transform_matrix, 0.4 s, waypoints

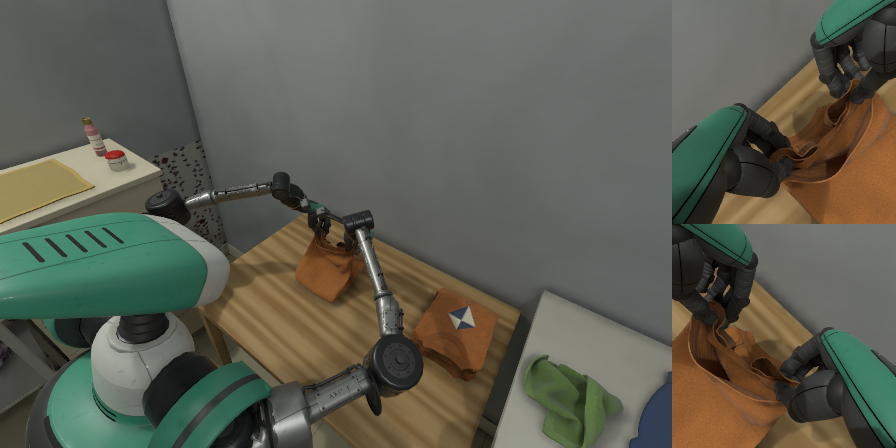R 646 -54 137, -9 14 -99, 95 30 -4, 0, tips 16 48 120, 18 61 126, 3 58 125, -13 54 122, -28 56 109. L 646 60 139, -8 -15 -98, -95 30 4, 0, tips 15 -48 120, 21 -59 126, 3 -57 124, -13 -53 122, -27 -55 110. Base. Camera 46 -444 812, 63 46 -63, 61 -79 3
right matrix: -0.288 0.953 -0.091 0.646 0.943 0.299 0.144 -0.054 0.164 -0.045 -0.985 0.137; gripper: 0.000; thumb: 0.016 0.048 0.120; index: 0.018 0.061 0.126; middle: 0.003 0.058 0.125; ring: -0.013 0.054 0.122; little: -0.028 0.056 0.109
left matrix: -0.288 -0.954 -0.084 0.646 -0.943 0.298 -0.151 0.060 0.169 0.036 -0.985 0.139; gripper: 0.000; thumb: 0.015 -0.048 0.120; index: 0.021 -0.059 0.126; middle: 0.003 -0.057 0.124; ring: -0.013 -0.053 0.122; little: -0.027 -0.055 0.110
base: 0.000 0.000 0.000

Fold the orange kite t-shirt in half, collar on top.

right matrix: -0.269 0.949 -0.164 0.671 0.949 0.291 0.124 -0.053 0.165 -0.122 -0.979 0.114; thumb: 0.019 0.070 0.108; index: 0.019 0.040 0.117; middle: 0.004 0.050 0.121
left matrix: -0.266 -0.951 -0.154 0.671 -0.949 0.287 -0.128 0.061 0.166 0.112 -0.980 0.115; thumb: 0.019 -0.072 0.107; index: 0.020 -0.040 0.117; middle: 0.004 -0.049 0.120
